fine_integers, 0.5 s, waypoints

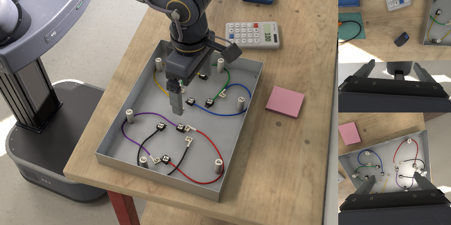R 659 -220 155, 2 0 -100, -12 -99 0, 110. L 431 123 174, 0 0 -100, 0 -100 0, 110. Camera 871 -722 784, -29 54 -79, 91 41 -5
65939,-21964,15499,-31336,1954,-381,10986,43129,12343,17434,-31409,0,38,11000

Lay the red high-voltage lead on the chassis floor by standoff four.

65052,-21388,16550,-31404,754,34,11000,43130,12347,17442,-31411,0,15,11000
